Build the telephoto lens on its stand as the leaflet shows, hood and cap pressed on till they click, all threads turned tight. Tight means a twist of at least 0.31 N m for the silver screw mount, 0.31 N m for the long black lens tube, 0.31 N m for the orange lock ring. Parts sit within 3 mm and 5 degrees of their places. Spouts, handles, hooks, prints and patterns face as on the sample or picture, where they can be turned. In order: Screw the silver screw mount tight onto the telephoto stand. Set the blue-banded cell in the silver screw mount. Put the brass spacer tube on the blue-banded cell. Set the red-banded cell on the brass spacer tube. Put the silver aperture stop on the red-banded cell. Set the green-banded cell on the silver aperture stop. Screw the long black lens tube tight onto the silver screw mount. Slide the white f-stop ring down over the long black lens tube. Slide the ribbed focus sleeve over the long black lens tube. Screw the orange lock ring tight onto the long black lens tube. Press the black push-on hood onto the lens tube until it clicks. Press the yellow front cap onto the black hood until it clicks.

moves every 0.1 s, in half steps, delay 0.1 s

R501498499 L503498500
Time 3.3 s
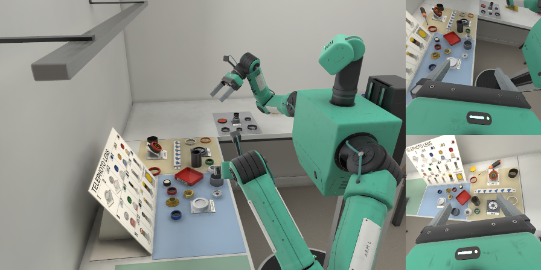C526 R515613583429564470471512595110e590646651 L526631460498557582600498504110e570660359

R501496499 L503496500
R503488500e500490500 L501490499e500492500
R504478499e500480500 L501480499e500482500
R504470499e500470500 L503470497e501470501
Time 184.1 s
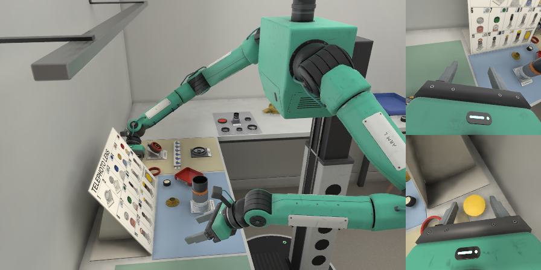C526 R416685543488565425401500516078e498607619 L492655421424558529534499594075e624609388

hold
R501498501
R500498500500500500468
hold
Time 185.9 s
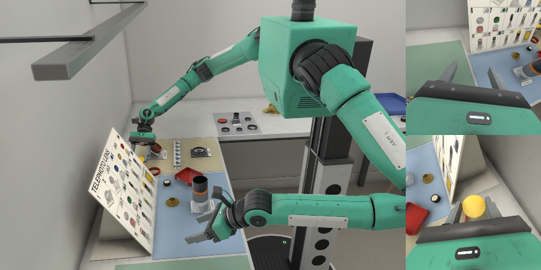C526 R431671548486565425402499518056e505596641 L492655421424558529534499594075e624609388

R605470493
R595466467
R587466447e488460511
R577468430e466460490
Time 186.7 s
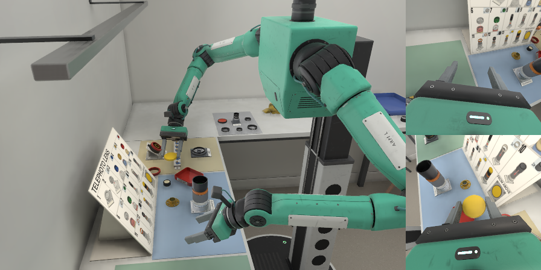C526 R467658531486565425401499517056e504581650 L492655421424558529534499594075e624609388

R565470417500500500500
R559470422
R553472427
R541478447e495536464
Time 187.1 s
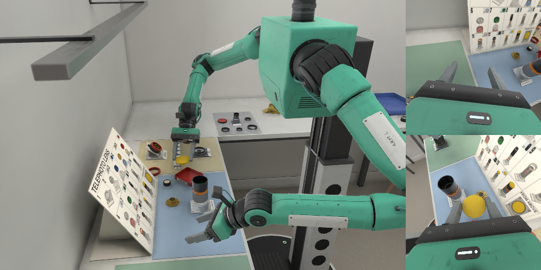C526 R480652513487565425401499517056e504593642 L492655421424558529534499594075e624609388

R527486467e494520476
R515492487e496508487
R507496496e497504494
R501498501e499500499
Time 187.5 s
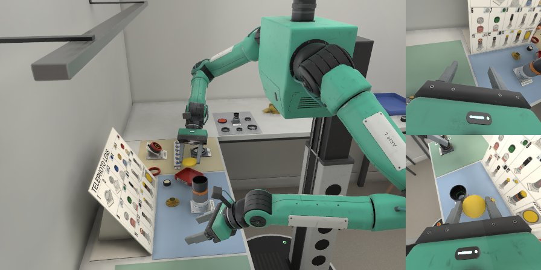C526 R486649505487565425401499517056e503599637 L492655421424558529534499594075e624609388

Re499498499
hold
hold
R508500490
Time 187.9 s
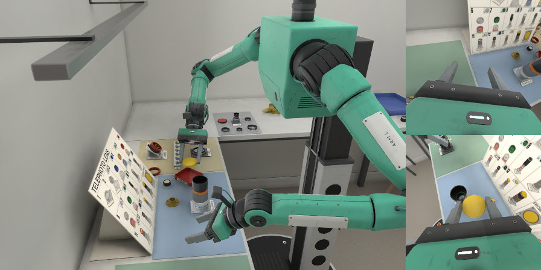C526 R486649505487565425401499517056e503599637 L492655421424558529534499594075e624609388

R515500475
R528502453
R537502437e493544442
R538506432e494546435
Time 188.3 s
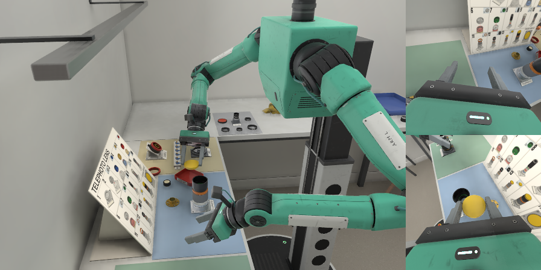C526 R490650497487565425401499517056e503606629 L492655421424558529534499594075e624609388

R534510442e498540442
R521514467
R512516489
R504514502500500500500
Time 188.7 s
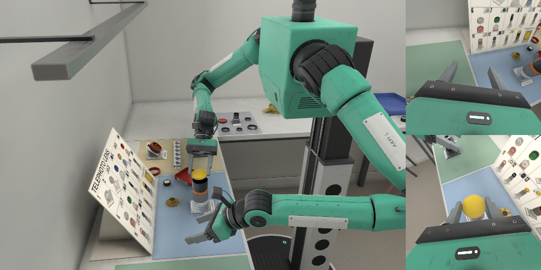C526 R495652487487565425401499517056e503612621 L492655421424558529534499594075e624609388

R501510501
R501508501
R501506501
R503506503
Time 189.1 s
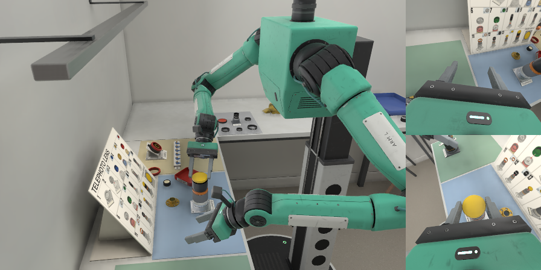C526 R495655487487565425401499517056e504613620 L492655421424558529534499594075e624609388

R503506503
hold
R501502501
hold
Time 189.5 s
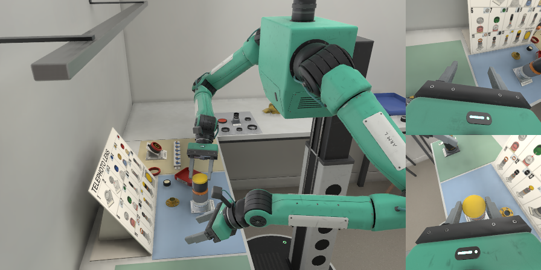C526 R495656487487565425401499517056e504614620 L492655421424558529534499594075e624609388

hold
R501504501
R501508501
R501512501
R501516501
R501518501
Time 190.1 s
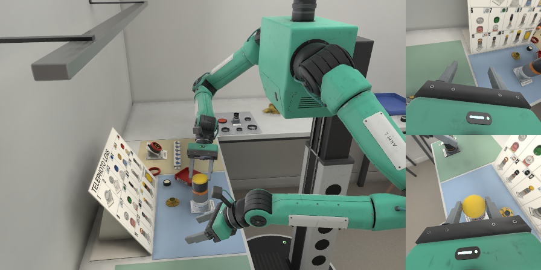C526 R495656487487564425401499517056e504614620 L492655421424558529534499594075e624609388

R501520501
hold
hold
R501514501
R501508501
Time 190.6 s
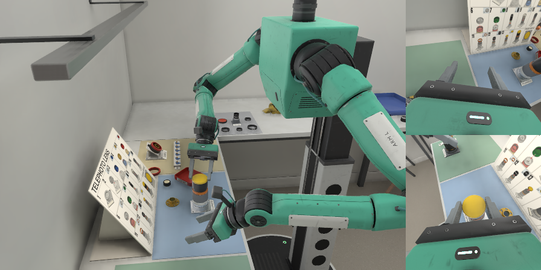C526 R495656487485564424401497517056e505614621 L492655421424558529534499594075e624609388

R501504501
R501502501
R501498501
R501496501
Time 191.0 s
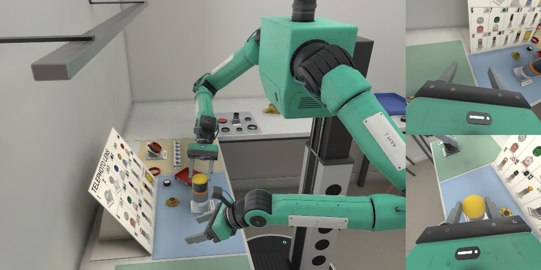C526 R495656487486565425401497517056e505614620 L492655421424558529534499594075e624609388

hold
hold
R501496501500500497517
hold
hold
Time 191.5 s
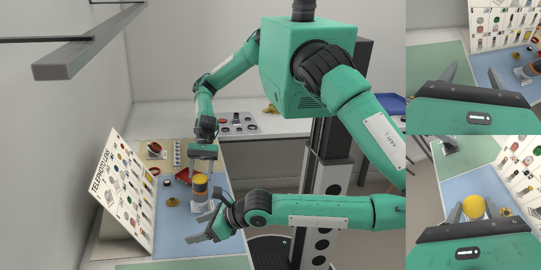C526 R495656487486565425401498517069e504614620 L492655421424558529534499594075e624609388

hold
hold
hold
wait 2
R503500503
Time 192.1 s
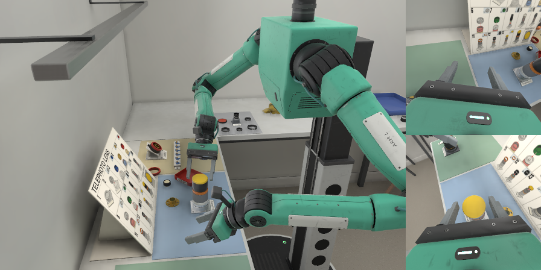C526 R495656487487565426401499517073e504614620 L492655421424558529534499594075e624609388

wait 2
R503498503
hold
R501496504
R502488509
R503478519e495484515
R508462536e496472534
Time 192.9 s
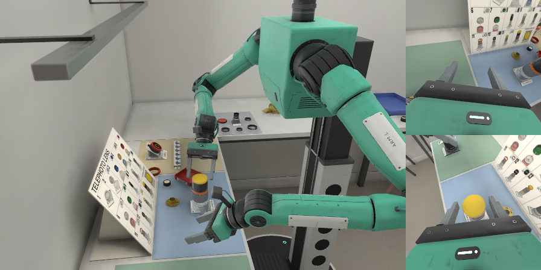C526 R496655488487565426401499517073e504612622 L492655421424558529534499594075e624609388

R510450553500500500537e501464551
R512444570e507456567
R515444581e513448577
R516450580e519446577
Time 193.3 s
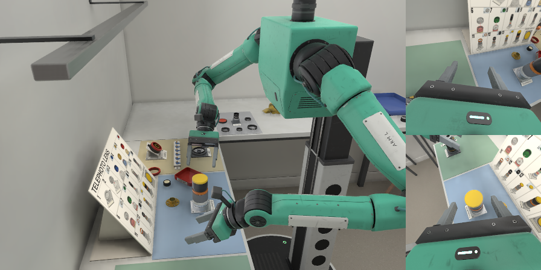C526 R497646498486565426401499517094e505606631 L492655421424558529534499594075e624609388

R514458571499500499500
R510472553
R507482534
R505490514
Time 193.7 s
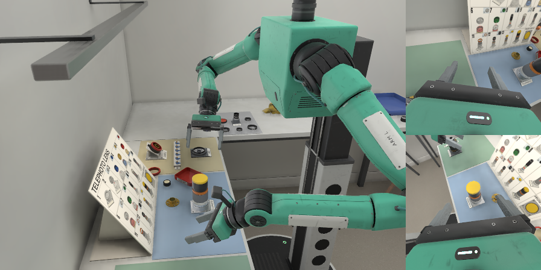C526 R500637513487565425401499517110e510596647 L492655421424558529534499594075e624609388

R501496504
hold
hold
hold
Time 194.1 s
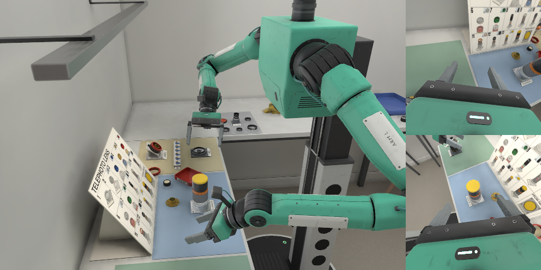C526 R500636514487565425401499517110e510595648 L492655421424558529534499594075e624609388

hold
hold
hold
hold
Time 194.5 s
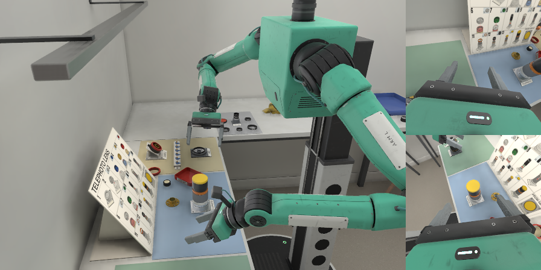C526 R500636514487565425401499517110e510595648 L492655421424558529534499594075e624609388

hold
hold
hold
hold
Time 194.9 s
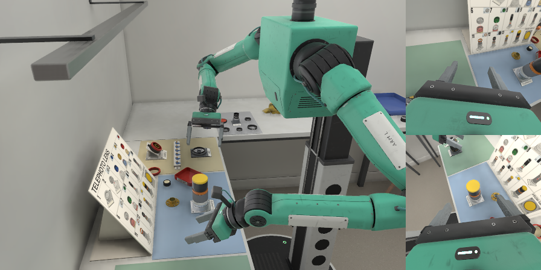C526 R500636514487565425401499517110e510595648 L492655421424558529534499594075e624609388

done
